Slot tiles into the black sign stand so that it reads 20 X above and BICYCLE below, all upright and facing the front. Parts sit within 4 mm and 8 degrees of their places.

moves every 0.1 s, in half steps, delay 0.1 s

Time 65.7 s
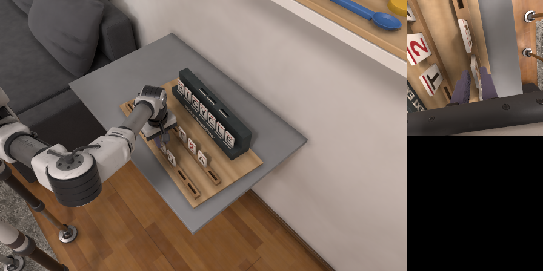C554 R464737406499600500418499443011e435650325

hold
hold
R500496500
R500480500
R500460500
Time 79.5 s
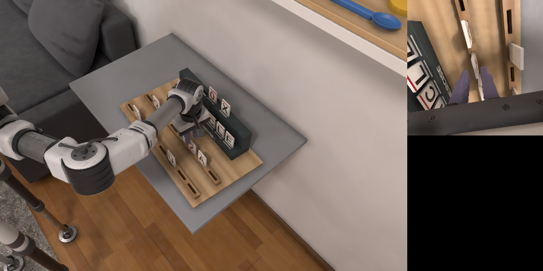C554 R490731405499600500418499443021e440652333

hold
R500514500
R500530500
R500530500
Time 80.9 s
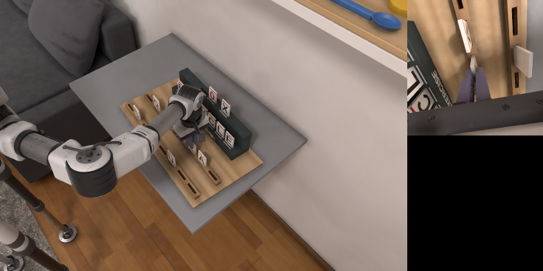C554 R490737405499600500418499443005e441656333

R500490500
R500470500
R500448503
R499430507
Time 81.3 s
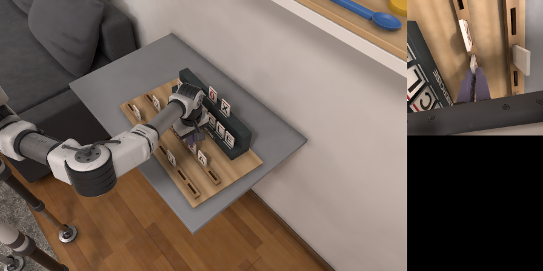C554 R490734405499600500418499443005e441654333

R504418521
R511416544
R514422565
R516430577
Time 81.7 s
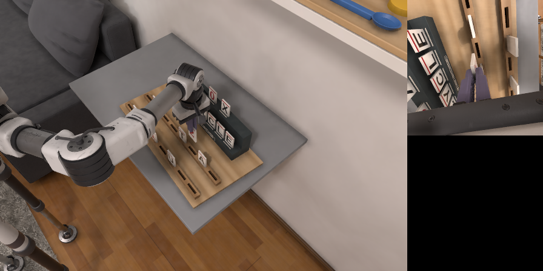C554 R491717410499600500418499443005e441646337

R518434581
R519436582
R518436583
R518436583
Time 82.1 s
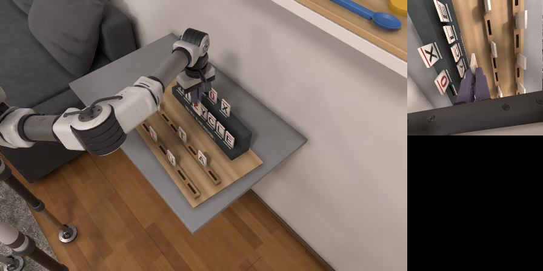C554 R495702427499600499418499443005e446641352

R518434583
R518436583
R516460577
R516504567
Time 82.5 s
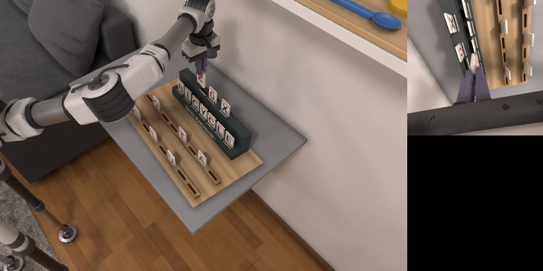C554 R499688445499600499418499443005e448638373

R513548548
R507578526
R503586510
R502576501
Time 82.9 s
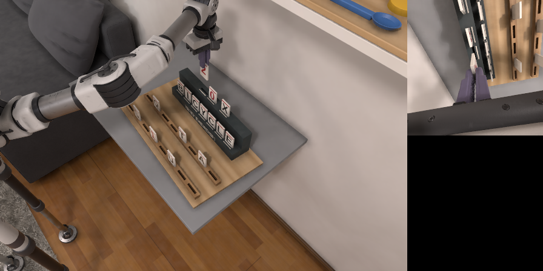C554 R502696456499600499418499443005e449643384

R500556500
R500536500
R500520500
R500512500
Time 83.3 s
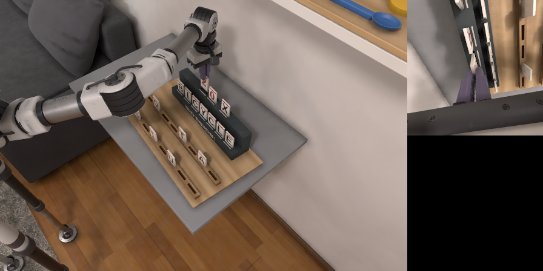C554 R502709456499600499418499443005e451649382

hold
hold
hold
R500502500
R500508500
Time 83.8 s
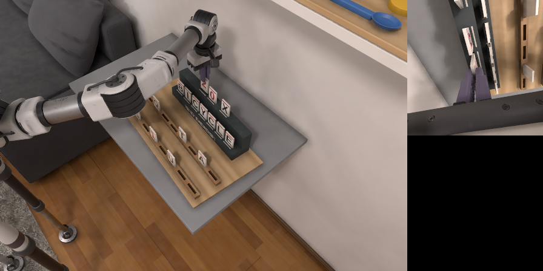C554 R502710456499600499418499443005e451650382

R500514500
R500518500
R500520500
R500520500
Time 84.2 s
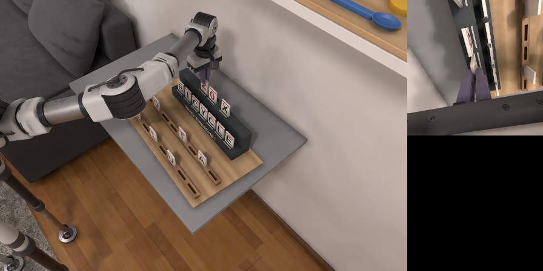C554 R502713456499600499418499443005e452651382

R500512500
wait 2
R500502500500500500510
R500502500500500500507
hold
